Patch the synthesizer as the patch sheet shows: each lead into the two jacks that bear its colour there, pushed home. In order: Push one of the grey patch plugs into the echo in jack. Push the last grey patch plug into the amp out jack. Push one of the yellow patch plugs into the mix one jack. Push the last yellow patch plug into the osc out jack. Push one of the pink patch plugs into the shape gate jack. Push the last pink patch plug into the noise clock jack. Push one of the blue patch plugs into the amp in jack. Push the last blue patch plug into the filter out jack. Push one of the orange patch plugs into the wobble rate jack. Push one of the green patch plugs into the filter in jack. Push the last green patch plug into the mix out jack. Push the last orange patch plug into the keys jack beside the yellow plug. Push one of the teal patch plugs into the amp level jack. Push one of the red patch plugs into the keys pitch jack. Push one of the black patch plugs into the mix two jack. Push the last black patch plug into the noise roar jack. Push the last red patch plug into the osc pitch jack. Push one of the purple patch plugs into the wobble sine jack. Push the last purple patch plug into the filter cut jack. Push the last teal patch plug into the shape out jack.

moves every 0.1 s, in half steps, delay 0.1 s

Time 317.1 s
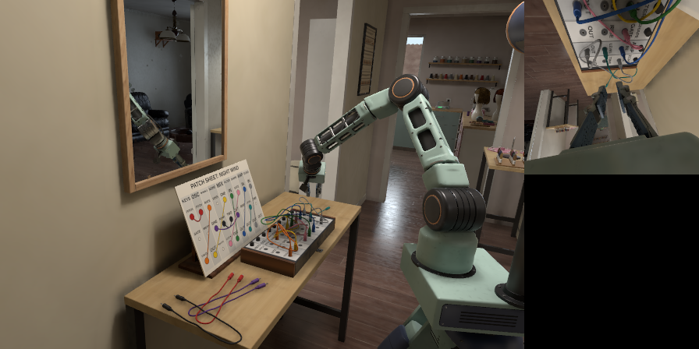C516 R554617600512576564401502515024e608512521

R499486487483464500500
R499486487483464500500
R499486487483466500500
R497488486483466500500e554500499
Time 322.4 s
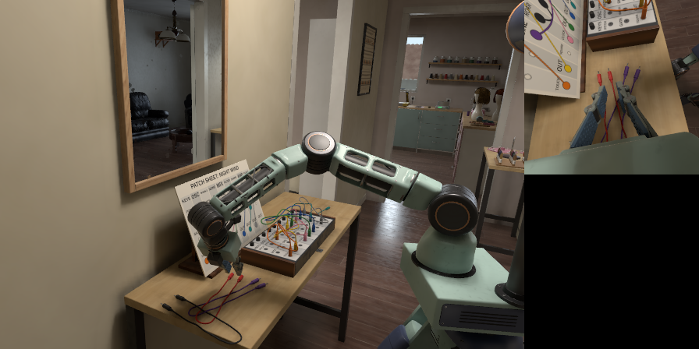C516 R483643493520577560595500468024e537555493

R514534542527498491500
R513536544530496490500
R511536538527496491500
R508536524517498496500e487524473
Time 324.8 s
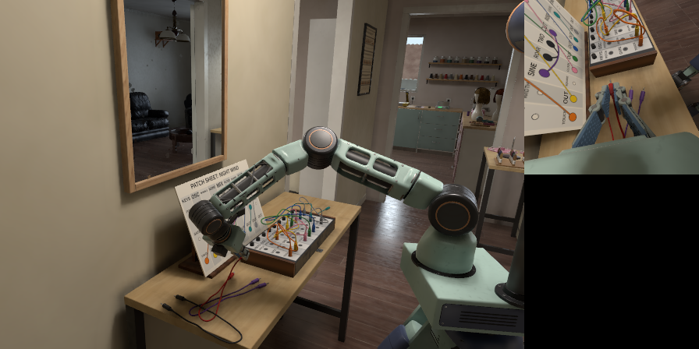C516 R488633506531573561588502453010e541547495

R512422509478526513500e541454539
R514420509478526513500e543458538
R515422512478528513500e547458535
R515422512479528516500e549456534
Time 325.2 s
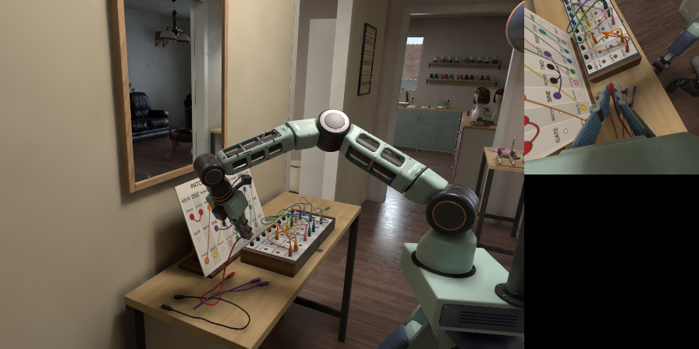C516 R491616508533585541577501436010e550537503

R517424513480528518500e554456533
R518424513482526519500
R520426516482526519500
R521424517482526519500
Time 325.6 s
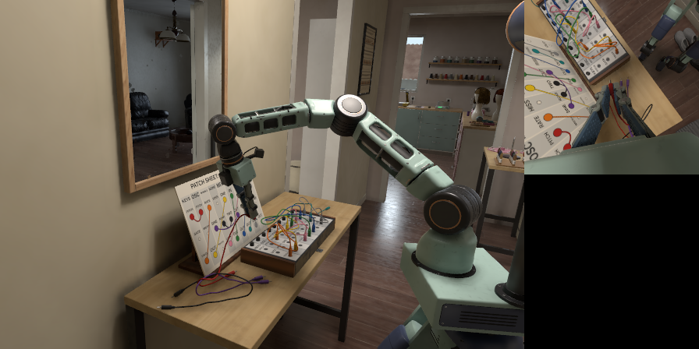C516 R495599511526594522562501422010e563527510

R523430519484526520500e567462526
R526432523485528522500e574462524
R530438529487528523500e579462522
R532446534489526524500e583466519
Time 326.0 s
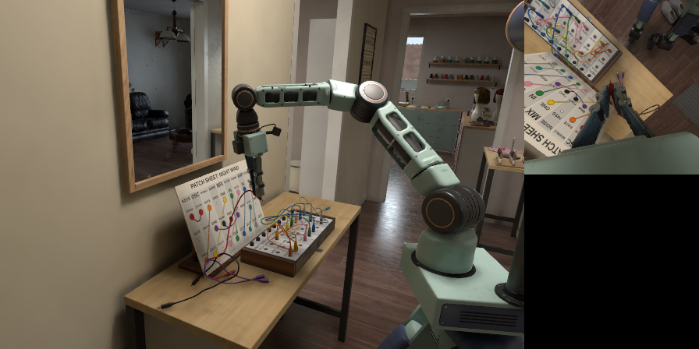C516 R500584516513599507545500411010e579518515

R534472541489526524500
R533498547489526524500
R528528545491526524500
R523552541493526525500
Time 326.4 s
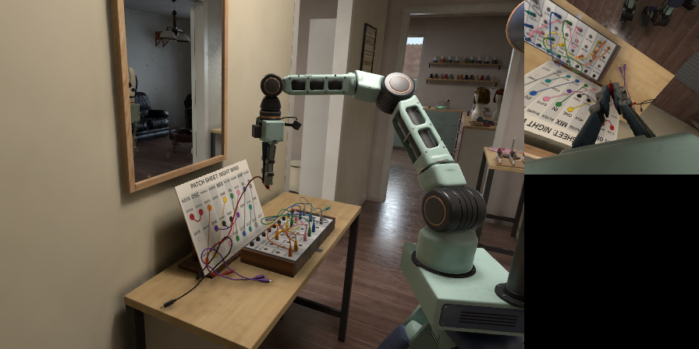C516 R507583525495600499526500404010e598513519

R515564534496526526500e576502520
R513570528496526526500
R508572523498526527500
R507574520498526527500
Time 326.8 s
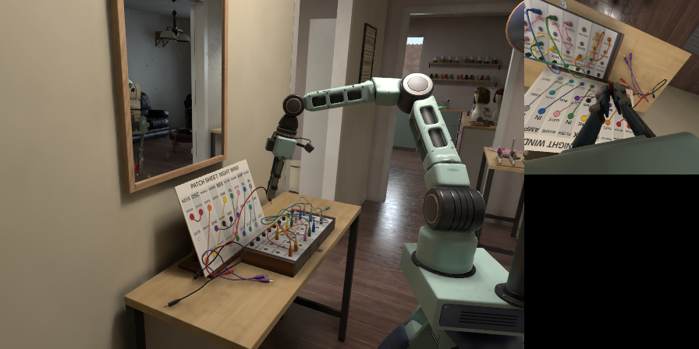C516 R510598532475597499507500400010e613514523

R504574517500526528500
R502576516503526527500e526494493
R501576513503526527500e508486486
R500576511503526525500e483474472
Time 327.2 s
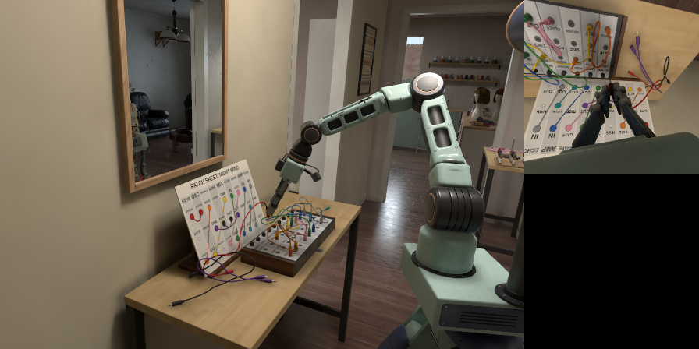C516 R511615535457590506487500401010e619512522

R501574509505522521500e452468462
R500566506504516517500e427468455
R499554504e419474454
R499548497499504502500
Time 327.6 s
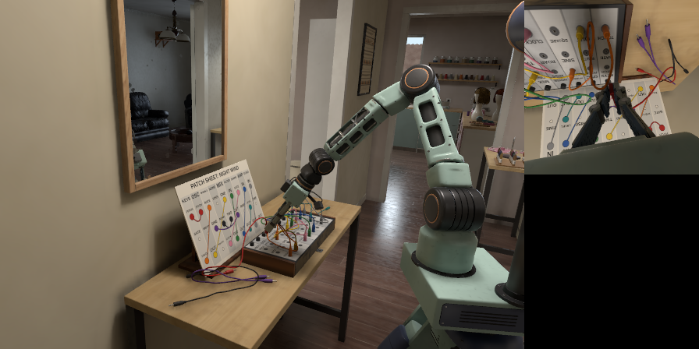C516 R511630537447584513475499403010e606506513

R498538499500502500500
R499526502
R501516503
hold
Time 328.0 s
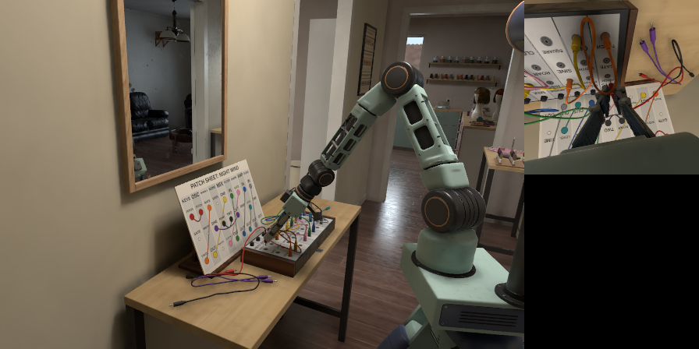C516 R511636536447584513474499403010e593505506

hold
hold
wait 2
R500506500501500503500
R500512504503500503500e459498472
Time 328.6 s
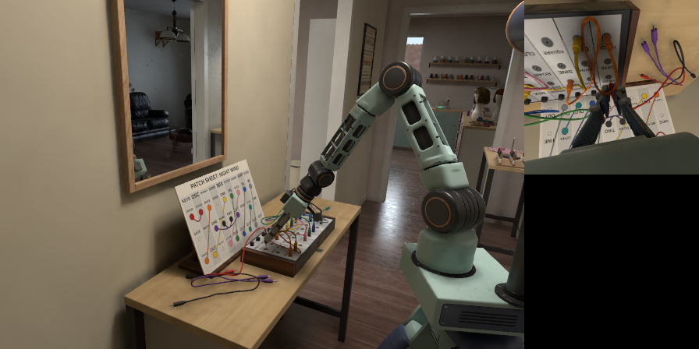C516 R511637537447584514474499404010e591505505

R500512504
R501512503
R501514503
R500516500
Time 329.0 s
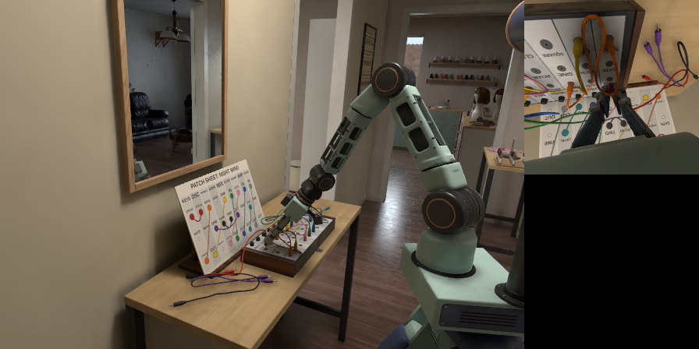C516 R511639537446583515474500403010e586506503

hold
R502508501
hold
hold
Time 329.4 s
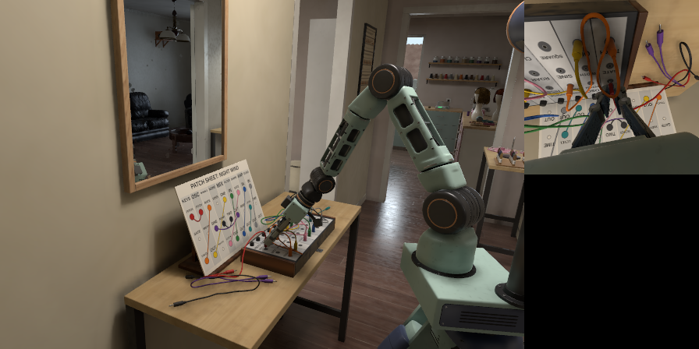C516 R511640537445582515474500403010e584506503

R502516501
R503524499
R503528499
R504530500
hold
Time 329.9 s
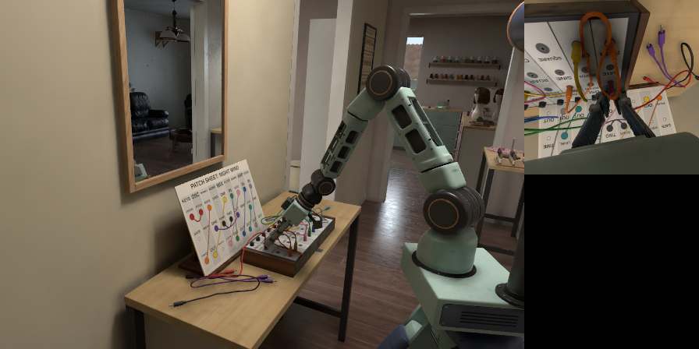C516 R511642537444581515474500403010e582507502

R504528500
hold
hold
R501512498498500495510
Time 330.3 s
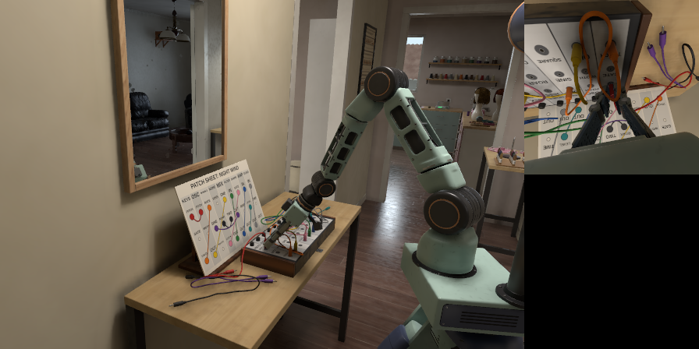C516 R511643537444581515474500403010e581508503

R501502498498500493506
R499494497498500493500
R497486497498500493500
R502496494494500487500
